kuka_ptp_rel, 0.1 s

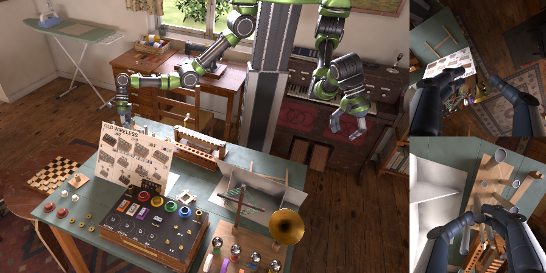R joints 74 40 57 35 -86 106, 287 -813 210, -4 0 -100, -100 -1 4, 13, tips 0 -16 145, 12 15 147, -12 14 147. L joints -14 57 79 -34 -106 -148, 693 123 531, 1 5 -100, 80 60 4, 44, tips 0 31 145, 12 -31 147, -12 -30 147. Torso joints 729. Base. Camera 1479 -376 1133, -77 0 -64, -3 100 3

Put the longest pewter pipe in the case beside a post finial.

R: PTP_REL {A1 0.01, A2 -0.03, A3 0.61, A4 -0.02, A5 -0.48, A6 0.32}
R: GRIP(0.0)
